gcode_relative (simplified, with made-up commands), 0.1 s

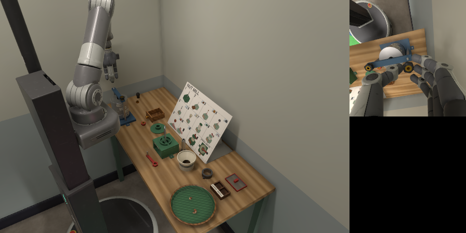R 402 441 1064, 0 0 -100, 43 90 0, 26, tips 0 -24 176, 30 18 177, 0 25 179, -30 18 177. Camera -253 -948 1863, 52 61 -60, 76 -65 -1

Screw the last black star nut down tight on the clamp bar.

G91 G1 X-0.3 Y-0.3 Z-4.7 A0.0 B0.0 C0.0 S10.9
